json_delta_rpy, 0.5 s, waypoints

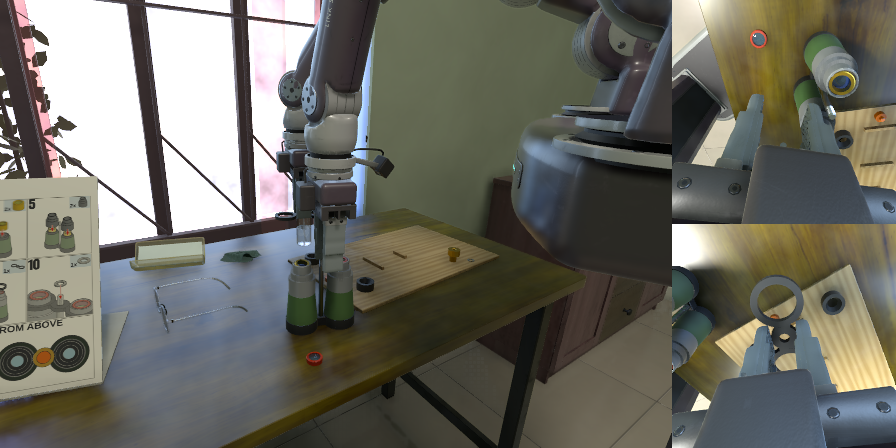R 528 -130 159, -1 0 -100, 70 -72 0, 22. L 384 21 148, 0 0 -100, 70 -71 0, 37. Base. Camera 133 481 382, 44 -84 -33, -88 -47 3

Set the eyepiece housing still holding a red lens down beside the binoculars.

{"right": {"position": {"x": 0.2, "y": -0.4, "z": -0.1}, "grip": 0.00}, "left": {"position": {"x": 9.6, "y": -59.7, "z": -2.0}, "rotation": {"roll": -0.1, "pitch": 0.2, "yaw": -5.4}, "grip": 0.48}}
